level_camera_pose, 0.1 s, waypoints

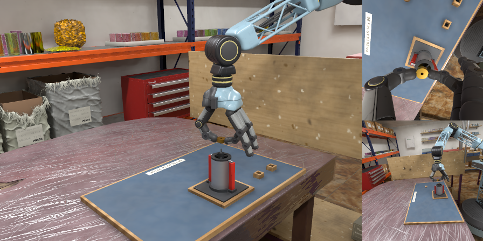R 112 345 916, -1 100 1, 88 1 -48, 22, tips 0 -25 157, 30 95 176, 0 21 160, -30 98 176. Base. Camera 523, -1 29 96, 100 3 0
R528586479499600501588501452022t500500500i500500500m500500500r500500500 B500500500

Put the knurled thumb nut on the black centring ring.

R527587476499600500590501456008t500505498m500491496
